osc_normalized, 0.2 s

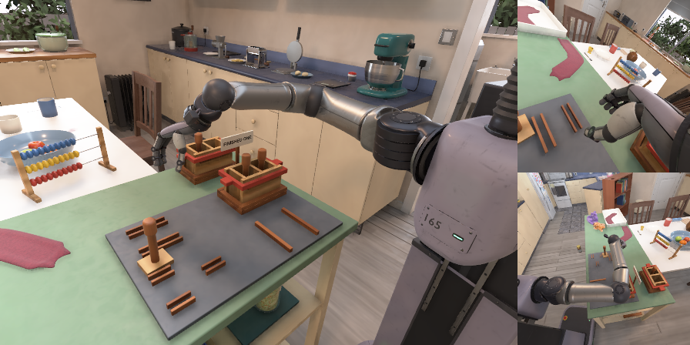R 477 -453 186, 27 19 -94, 59 -81 1, 46, tips 12 10 105, 18 68 106, 3 69 105, -11 69 102. Base. Camera 601 182 514, -44 -76 -48, -88 48 5

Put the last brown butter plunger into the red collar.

[0.145, 0.245, 0.003, 0.008, -0.005, 0.106, -0.14, 0.000, 0.000, 0.000, 0.000, 0.000, 0.000, 0.000, 0.000, 0.000, 0.000, 0.000, 0.000, 0.000, 0.000, 0.000]
